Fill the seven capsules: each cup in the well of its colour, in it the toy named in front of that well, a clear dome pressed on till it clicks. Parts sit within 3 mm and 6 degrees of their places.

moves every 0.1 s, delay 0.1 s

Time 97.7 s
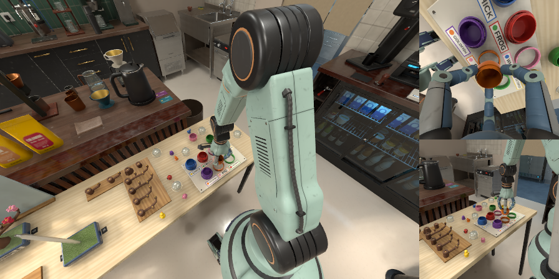C551 R511662351500600500537500593047t500469646i528516646m473515646e522522313

R501508499
R502517499
R501523500
R501524500
R501520499
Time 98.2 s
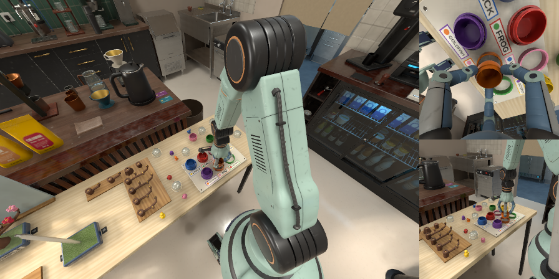C551 R512670350501600499537500593047t500469646i528516646m473515646e521526318

R500515499
R500510500
R500506500
R500503500
hold
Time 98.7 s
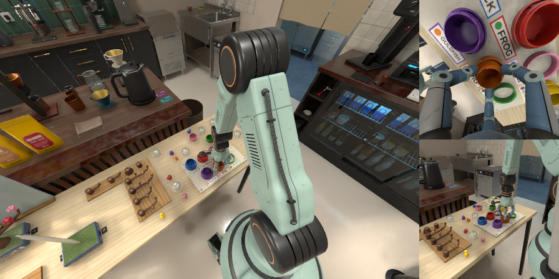C551 R512676350501600500537500593047t500469646i528516646m473515646e519532323

hold
Ri487495496m512493496
Rt500507498i490496497m509495497
Rt500502499i497499499m503498499
R500499500t500499500i501500500m499500500
R500498500t500497500i503501500m497501500
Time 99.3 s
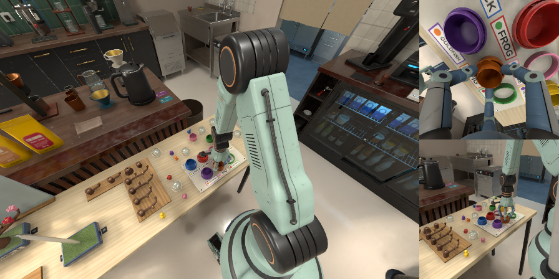C551 R512676350500600500537500593048t500468646i528516646m473516646e519532323

R500496500t500495500i504502500m496502500
R500491500t500486500i512507500m488507500
R499484502t500489500i510506500m490506500
R494479508500497500500i507504500
R487478517500494500500m497502500
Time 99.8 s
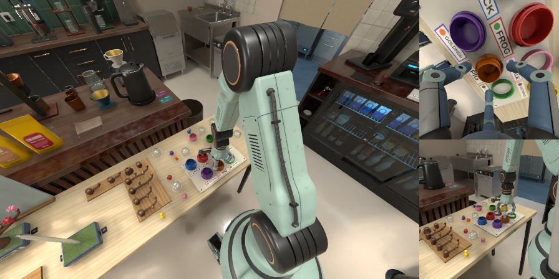C551 R511671351500600500536500593072t500455646i539522646m462522646e520529320

R479483528500492500500t500499501
R472489536500491500500
R469495540500491500500
R468498541500491500500
R468499541501491500500
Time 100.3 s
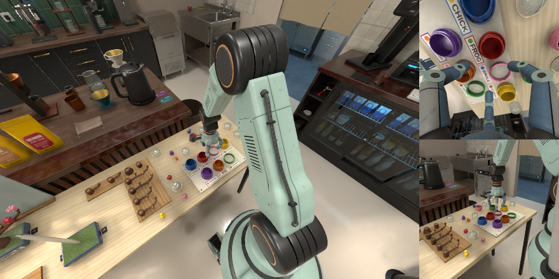C551 R498664368501600499521500598075t500454647i540523646m461523646e517530320

R468500541501490501500
R468501542500490501500
R469502541500491500500
R470502539501491500500
R473503535501492501500
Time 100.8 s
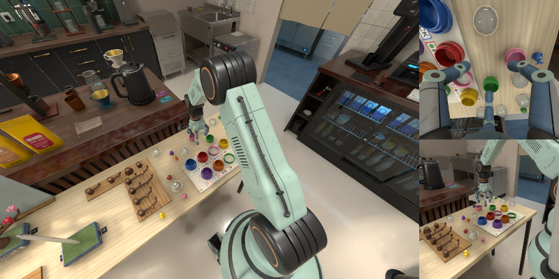C551 R481664391501600499503501600075t500454647i540523646m461523646e509543330

R479505527501494501500
R484507520501495500500
R491505511
R497501504
hold
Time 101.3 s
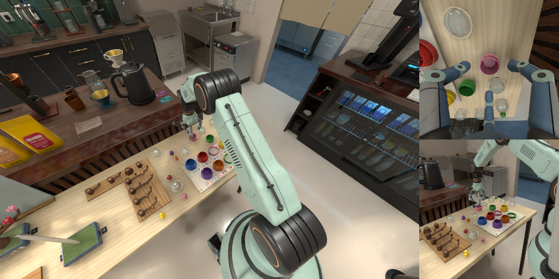C551 R472667402501600500494500600075t500454647i540523646m461523646e504556337

hold
R501508500t500505500i496498501m504498501
R501516500
R500521500t500505499i496498500m504498500
R500521500t500506500i495498500m504497500
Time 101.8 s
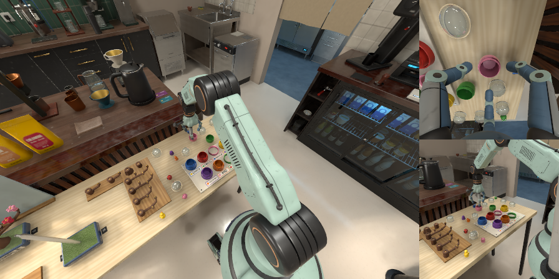C551 R472671402500600500494500600068t500458647i537521647m464521647e504558338

R500518500t500505500i495498500m505497500
R500514500t500505500i496498500
R500509500t500505500i496497500m505497500
R500505500t500505500i496497500m505497500
Rt500505500i496497500m505497500
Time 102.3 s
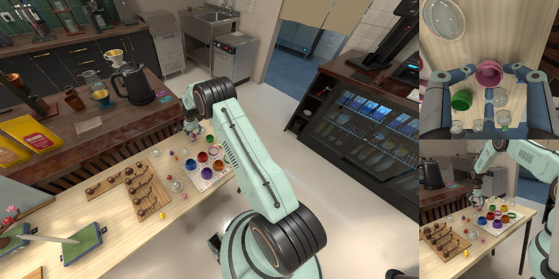C551 R472679402500600500494500600054t500466647i531518647m470517647e503563340

R500501500t500505500i496497500m505497500
Rt500500499i495498500m500500499
Rt500503499i496498499m505497499
Rt500508497i491495496m510494496
Rt500512496i487492494m516491494
R500499500t500512496
R500492500500501500500
